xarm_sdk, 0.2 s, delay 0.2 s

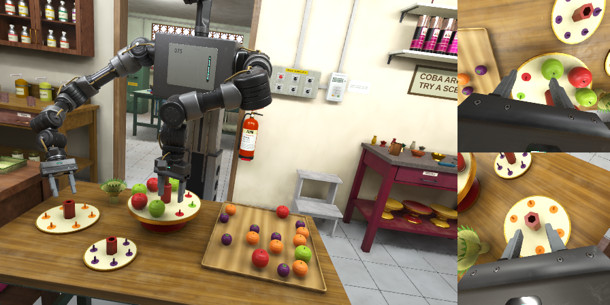R 501 -298 90, 32 56 -77, 86 -50 0, 46. L 482 107 171, 0 0 -100, -15 -99 0, 66. Base. Camera 1208 440 578, -94 -20 -29, -25 96 13
right.set_servo_cartesian([500.9, -298.1, 90.2, -179.7, -40.0, 59.5])
right.set_gripper_position(358)
left.set_servo_cartesian([481.7, 107.1, 171.2, -179.8, -0.1, -8.9])
left.set_gripper_position(512)
base.move(0.0, 0.0, 0.0)

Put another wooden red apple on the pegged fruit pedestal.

right.set_servo_cartesian([501.1, -297.4, 90.4, -179.7, -39.9, 59.5])
left.set_servo_cartesian([482.0, 219.8, 159.8, -179.8, 0.0, -9.9])
base.move(-0.2, 0.0, 0.0)
